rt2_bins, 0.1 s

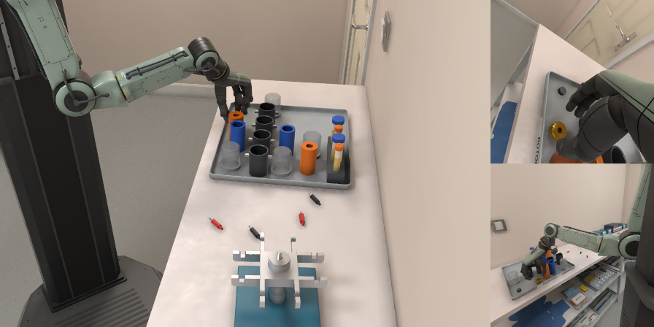R 121 503 63, 13 6 -99, -41 91 0, 49, tips 19 22 149, 31 91 150, 8 90 149, -13 48 80. Base. Camera 1317 -233 883, -68 44 -58, 54 84 0

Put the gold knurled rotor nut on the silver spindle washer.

0 129 128 126 128 128 128 145 128 128 128 128 128 128 128 128 128 128 128 128 128 128 128
